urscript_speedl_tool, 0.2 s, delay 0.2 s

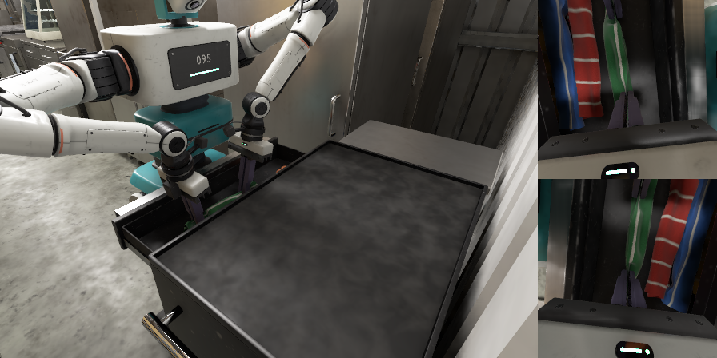R -187 507 613, 8 98 19, 78 6 -62, 5. L -76 507 756, -16 98 -11, -79 -6 61, 5. Base. Camera 1382, 0 53 85, 100 0 0

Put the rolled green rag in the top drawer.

speedl(in_tool([-0.003, 0.015, 0.000, -0.03, 0.00, 0.00]), a=5) # right
rq_move(255) # right
speedl(in_tool([-0.001, -0.014, -0.002, 0.02, -0.02, 0.00]), a=5) # left
rq_move(255) # left
set_base([0.000, 0.000, 0.00])
